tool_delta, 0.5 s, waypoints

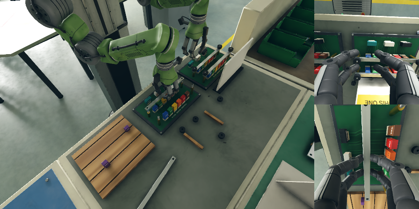R -4 556 446, -1 100 -1, 72 0 -69, 7, tips 18 -11 146, 18 12 146, -18 12 146, -18 -12 145. L 133 506 637, 0 100 0, 69 0 73, 32, tips 18 24 147, 18 -24 147, -18 -24 147, -18 24 147. Base. Camera 1492, -6 82 57, 100 7 0

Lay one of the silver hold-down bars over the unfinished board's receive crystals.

R500500505500500500493t500521489i500466480m500467480r500531482 L500500500500500500499t500501500i500500499m500500499r500500499 B500500500
